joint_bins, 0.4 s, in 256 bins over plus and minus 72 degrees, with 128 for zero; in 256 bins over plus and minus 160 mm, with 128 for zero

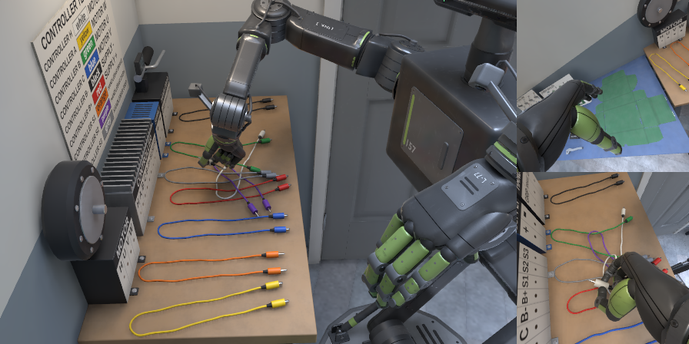R joints 107 43 -118 108 -97 94 32, 477 -286 939, 55 -9 -83, -67 -63 -39, 1, tips 17 35 106, 19 57 107, 6 46 62, -10 43 56, -22 41 51. L joints 23 119 18 118 116 -79 34, 329 334 1232, 0 0 -100, -100 0 0, 96, tips 15 12 123, 21 -106 124, 4 -106 125, -13 -107 122, -28 -104 102. Torso joints 403. Base. Camera 579 612 1634, -19 -76 -63, -96 26 -2

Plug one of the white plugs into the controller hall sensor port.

123 114 133 116 119 107 100 0 129 128 129 128 128 128 128 128 128 128 128 128 128 128 128 128 128 128 128 128 128 128 255 128 128 128 128 128 128 128 128 128 128 128 128 128 128 128 128 128 128 128
